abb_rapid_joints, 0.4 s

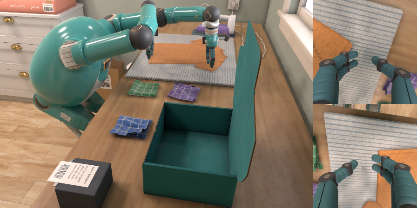R joints 142 39 -68 108 111 -94 3, 378 56 854, -1 4 -100, -18 98 4, 30, tips 0 -24 146, 12 23 147, -12 23 147. L joints 143 21 -86 22 -80 98 -48, 698 23 850, 9 4 -100, 18 -98 -3, 29, tips 0 23 145, 12 -23 146, -12 -23 147. Torso joints 229. Base. Camera 707 -1251 1382, -19 83 -53, 98 22 0
T_ROB_R: MoveAbsJ [141.6,38.8,-68.3,108.2,111.1,-94.2,3.2], vmax, fine, tool0;
T_ROB_R: g_MoveTo 29.7;
T_ROB_R: Set_thumb [0.0,-24.1,145.6];
T_ROB_R: Set_index [11.5,22.6,146.5];
T_ROB_R: Set_middle [-11.5,22.8,146.6];
T_ROB_L: MoveAbsJ [143.0,20.6,-86.2,22.0,-80.2,97.9,-47.8], vmax, fine, tool0;
T_ROB_L: g_MoveTo 29.1;
T_ROB_L: Set_thumb [0.0,23.5,145.5];
T_ROB_L: Set_index [11.5,-22.6,146.2];
T_ROB_L: Set_middle [-11.5,-22.8,146.9];
Set_torso [229.4];
Set_base [0.0,0.0,0.0];

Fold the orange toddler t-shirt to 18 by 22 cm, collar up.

T_ROB_R: MoveAbsJ [141.6,38.8,-68.2,108.3,111.1,-94.2,3.2], vmax, fine, tool0;
T_ROB_R: g_MoveTo 30.0;
T_ROB_R: Set_thumb [0.0,-24.5,145.6];
T_ROB_R: Set_index [11.5,23.3,147.2];
T_ROB_R: Set_middle [-11.5,22.6,147.2];
T_ROB_L: MoveAbsJ [143.0,20.5,-86.3,21.8,-80.2,97.9,-47.9], vmax, fine, tool0;
T_ROB_L: g_MoveTo 29.6;
T_ROB_L: Set_thumb [0.0,24.6,145.5];
T_ROB_L: Set_index [11.5,-23.0,146.3];
T_ROB_L: Set_middle [-11.5,-23.2,147.0];
Set_base [0.0,47.7,0.0];
